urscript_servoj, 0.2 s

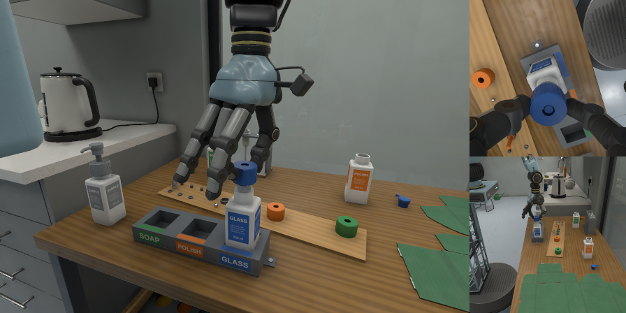R joints 29 33 20 135 -33 17 -135, 494 -79 195, -1 3 -100, -90 43 2, 35, tips 0 -30 176, 30 95 176, 0 28 178, -30 108 170. Torso joints 643. Base. Camera 130 -193 339, 89 33 -32, 35 -94 0
servoj([0.5116, 0.5701, 0.3548, 2.3607, -0.5721, 0.3036, -2.3506])
rq_move(197)
set_thumb([0.000, -0.030, 0.176])
set_index([0.030, 0.095, 0.176])
set_middle([0.000, 0.028, 0.178])
set_ring([-0.030, 0.108, 0.170])
set_torso([0.643])
set_base([0.000, 0.000, 0.0000])

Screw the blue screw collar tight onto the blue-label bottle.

servoj([0.5051, 0.5741, 0.3492, 2.3608, -0.5755, 0.2984, -2.3461])
rq_move(221)
set_thumb([0.000, -0.019, 0.172])
set_middle([0.000, 0.011, 0.172])
set_ring([-0.030, 0.109, 0.169])
set_base([0.000, 0.000, 0.0001])
